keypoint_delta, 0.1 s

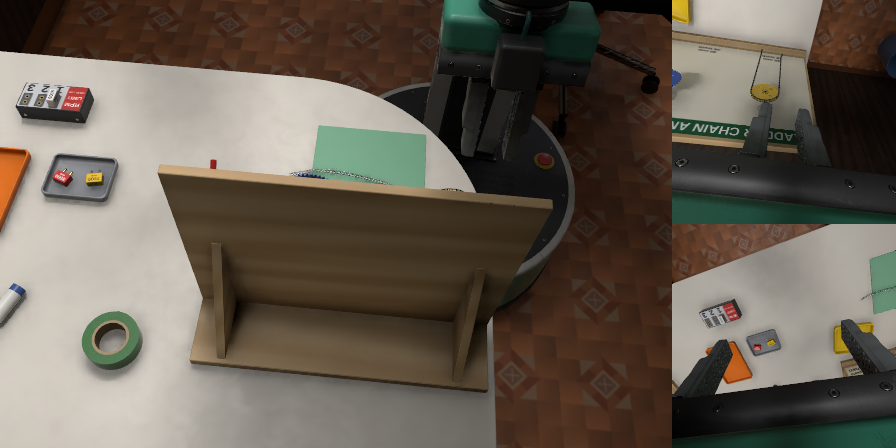R -204 443 613, 0 100 0, 97 0 -23, 110. L 143 445 354, -1 97 -26, 99 -3 -13, 24. Camera 713, 2 86 52, 100 -2 0

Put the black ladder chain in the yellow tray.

R500500500500500500500500500 L502542532496489469495489467
